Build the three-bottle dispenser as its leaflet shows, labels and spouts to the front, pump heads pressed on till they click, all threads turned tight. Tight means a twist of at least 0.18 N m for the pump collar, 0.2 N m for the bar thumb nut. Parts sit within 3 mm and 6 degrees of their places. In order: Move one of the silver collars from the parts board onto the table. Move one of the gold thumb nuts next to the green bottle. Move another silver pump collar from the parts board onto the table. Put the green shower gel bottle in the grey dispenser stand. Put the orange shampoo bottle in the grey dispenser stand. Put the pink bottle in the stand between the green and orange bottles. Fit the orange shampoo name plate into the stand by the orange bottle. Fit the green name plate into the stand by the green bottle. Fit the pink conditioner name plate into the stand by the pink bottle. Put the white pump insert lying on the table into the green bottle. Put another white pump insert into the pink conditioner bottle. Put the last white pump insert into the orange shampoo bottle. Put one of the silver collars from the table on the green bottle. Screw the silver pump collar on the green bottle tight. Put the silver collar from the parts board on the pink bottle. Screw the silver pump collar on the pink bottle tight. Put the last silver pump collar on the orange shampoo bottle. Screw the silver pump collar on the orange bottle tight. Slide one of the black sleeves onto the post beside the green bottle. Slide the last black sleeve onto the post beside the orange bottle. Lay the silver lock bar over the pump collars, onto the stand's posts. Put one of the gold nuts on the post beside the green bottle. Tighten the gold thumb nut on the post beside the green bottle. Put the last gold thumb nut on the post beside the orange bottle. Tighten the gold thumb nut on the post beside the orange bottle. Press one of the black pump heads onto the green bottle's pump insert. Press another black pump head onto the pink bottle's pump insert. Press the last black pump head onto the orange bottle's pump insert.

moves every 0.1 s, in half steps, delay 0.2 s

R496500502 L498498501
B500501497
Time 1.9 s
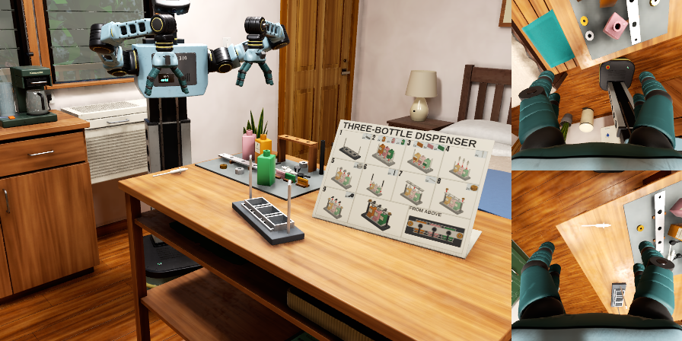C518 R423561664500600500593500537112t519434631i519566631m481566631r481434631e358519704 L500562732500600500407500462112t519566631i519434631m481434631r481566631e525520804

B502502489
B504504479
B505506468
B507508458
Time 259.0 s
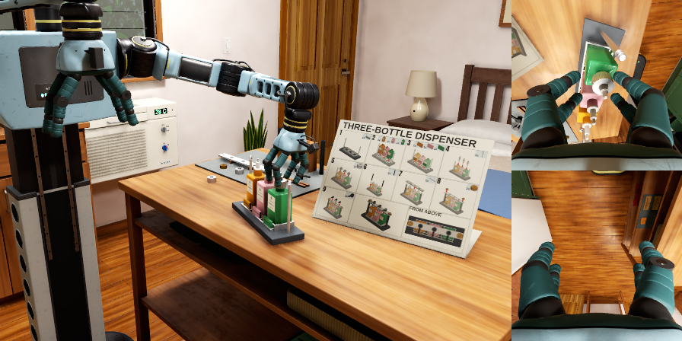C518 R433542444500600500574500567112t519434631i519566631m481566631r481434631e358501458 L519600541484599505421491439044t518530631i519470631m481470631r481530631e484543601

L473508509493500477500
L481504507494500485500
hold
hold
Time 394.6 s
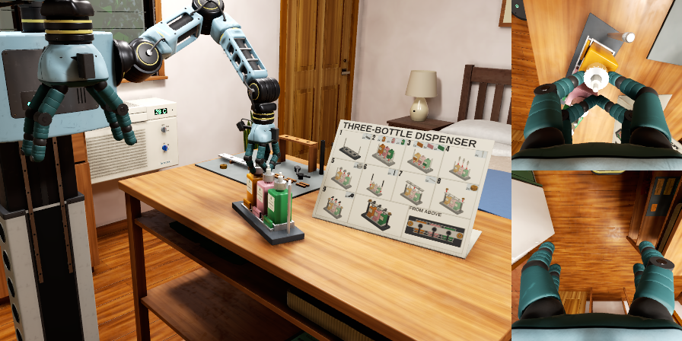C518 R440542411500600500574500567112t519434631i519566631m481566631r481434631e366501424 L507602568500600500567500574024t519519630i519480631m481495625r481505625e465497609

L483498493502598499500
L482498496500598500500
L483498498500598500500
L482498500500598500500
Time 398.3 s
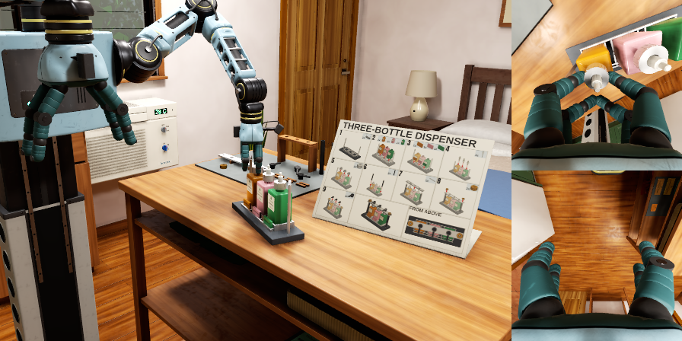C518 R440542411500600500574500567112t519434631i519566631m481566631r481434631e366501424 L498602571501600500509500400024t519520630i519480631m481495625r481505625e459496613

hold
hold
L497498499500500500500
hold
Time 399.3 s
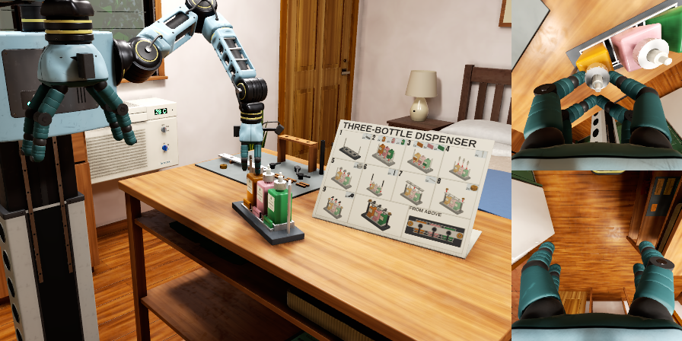C518 R440542411500600500574500567112t519434631i519566631m481566631r481434631e366501424 L498602571500600501500501400024t519520630i519481630m481495625r481505625e459496613

L499498503497518499500
hold
hold
hold
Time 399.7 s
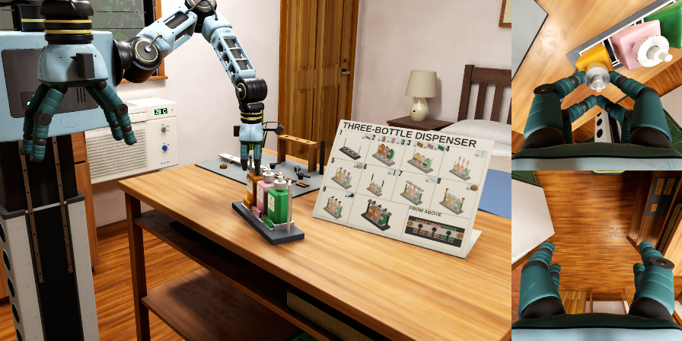C518 R440542411500600500574500567112t519434631i519566631m481566631r481434631e366501424 L499602572500600500493500400024t519521630i519481630m481495625r481505625e459496613

L497498499500504500500
hold
hold
hold
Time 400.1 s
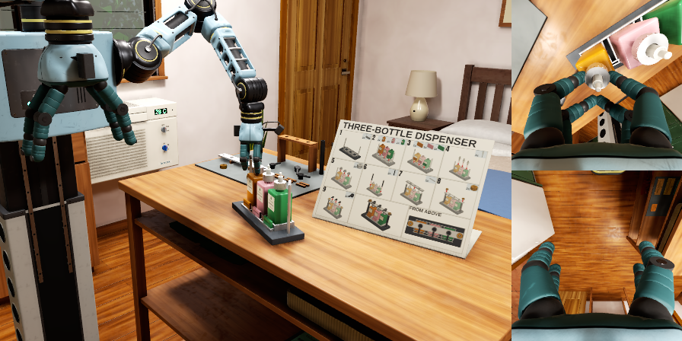C518 R440542411500600500574500567112t519434631i519566631m481566631r481434631e366501424 L499602572500600500490500401024t519521630i519481630m481495625r481505625e458496613

L497498499500506500500t499472487i501541472
L497498499500510500500
hold
Li501541472
Li501541472
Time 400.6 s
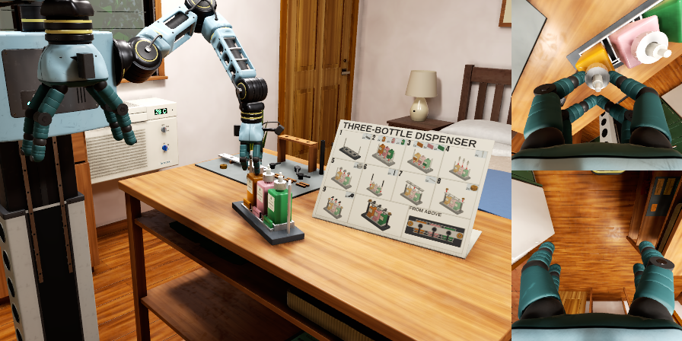C518 R440542411500600500574500567112t519434631i519566631m481566631r481434631e366501424 L499602572500600500487500401024t519520630i519481630m481495625r481505625e459496613

Li501541472
Li501541472
Li501541472
Li502541472
Li502541472
Li502541472
Li502541472
Lt499479491i501533481m500518488r500482488
L496500497497500499500t500492498i501512496m500506497r500494497
L496500497497496499500t500501500i500499500m500499500r500501500
L496500497497490499500t500503500i500497500m500497500r500503500
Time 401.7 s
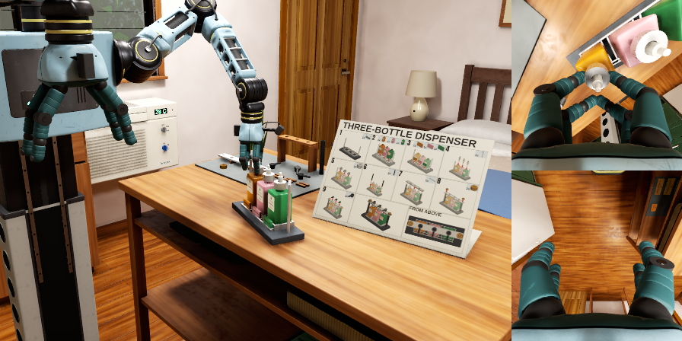C518 R440542411500600500574500567112t519434631i519566631m481566631r481434631e366501424 L499602572500600500486500401024t519520630i519480630m481495625r481505625e459496613

L496498497500486500500t500505500i500496500m500496500r500505500
L496498497500482500500t500507500i500494500m500486503r500513503
L496498497500482500500t499505500i500494500m500484504r500515504
Lt499501500i500496500m500485504r500514504
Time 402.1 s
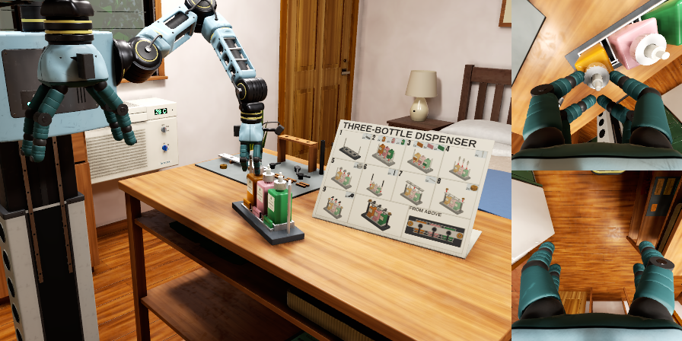C518 R440542411500600500574500567112t519434631i519566631m481566631r481434631e366501424 L499602571500600499492499400033t519525630i519476631m481491626r481509625e459496613

Li500499500m500491503r500510503
Li500501500m500495502r500506502
Lm500497501
Lr500502501
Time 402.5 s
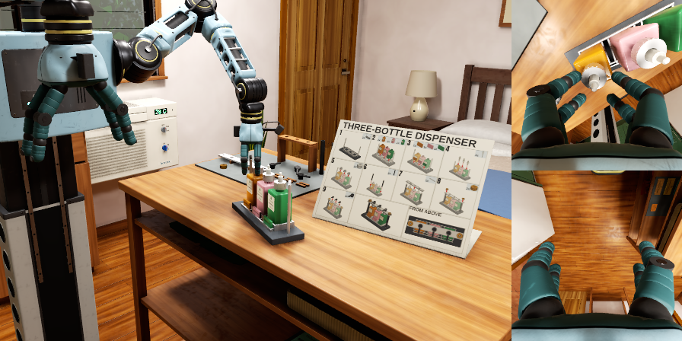C518 R440542411500600500574500567112t519434631i519566631m481566631r481434631e366501424 L498602571500600499498499400040t518527631i519472631m481475630r481524630e459496613

hold
L496496500t500496500i500504500m500504500r500496500
L496480500r500496500
L496460500i500504500
L498438501t500498500i500505499m500505499r500495499
L500422504500498500500t500491498i500514496m500514496r500485496
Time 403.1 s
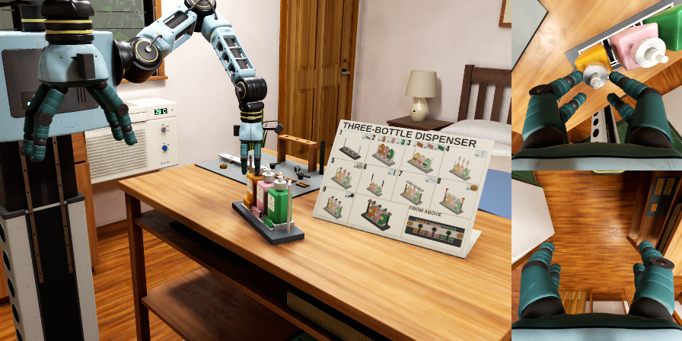C518 R440542411500600500574500567112t519434631i519566631m481566631r481434631e366501424 L498601571500600499498499400032t518524631i519475631m481477631r481524631e458496613

L507420517502490499500t500498500i500503499m500504499r500496499
L517424536504480498500t500501501i500498501m500496501r500503501
L535438572505464497500r500508502
L554454605507452496500
